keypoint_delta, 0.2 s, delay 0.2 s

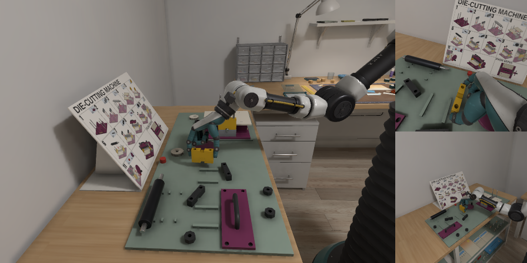R -2 394 648, -8 91 -41, -98 0 19, 43, tips 15 6 124, 15 85 126, 7 43 68, -9 40 61, -21 40 55. Base. Camera 455, -2 44 90, 100 4 0

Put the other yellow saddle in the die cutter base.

R515428556489499501518500494t502531496i502470495m500500497r499501496l500500497 B500500500
